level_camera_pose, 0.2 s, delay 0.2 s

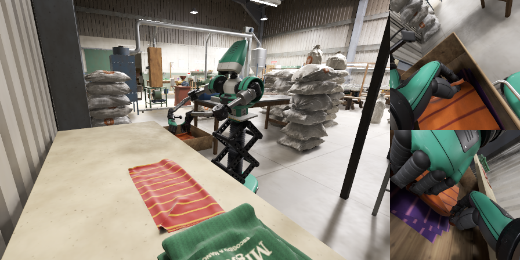R -190 530 1591, -17 95 -27, 48 -16 -86, 0, tips 16 36 124, 21 51 126, 4 51 125, -12 52 122, -29 54 110. L -59 536 1658, 7 100 -2, 48 -6 -87, 0, tips 15 -38 124, 22 -53 126, 5 -53 125, -13 -54 122, -29 -55 110. Base. Camera 1268, 0 29 96, 100 -1 0
R453633648483595473548484414000t500500500i500500500m500500500r500500500l500500500 L485634664507600498548494413000t500500500i500500500m500500500r500500500l500500500 B500500500

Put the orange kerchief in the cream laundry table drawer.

R452633649483595473548484414037t499483500i500522499m499521500r500521500l501520499 L485634665507600498548494413038t500517500i499479499m499481500r500481500l501481499
